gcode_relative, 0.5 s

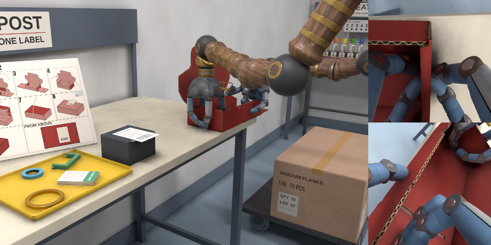R 620 -110 892, 4 87 -50, 100 -3 3, 152, tips 0 -53 178, -25 0 112, -2 119 173, 17 0 147. L 655 108 868, 0 1 -100, -69 72 1, 14, tips 0 11 174, 22 -3 172, 2 -23 173, -10 1 172. Base. Camera -36 1197 1264, 56 -78 -29, -81 -59 0

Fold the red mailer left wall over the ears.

T1 G91 G1 X0.0 Y0.0 Z0.0 A0.0 B0.0 C0.0 S138.6
T1 M100 (thumb) 0.0 -32.7 1.9
T2 G91 G1 X0.3 Y0.0 Z-0.4 A0.0 B0.0 C0.0 S0.0
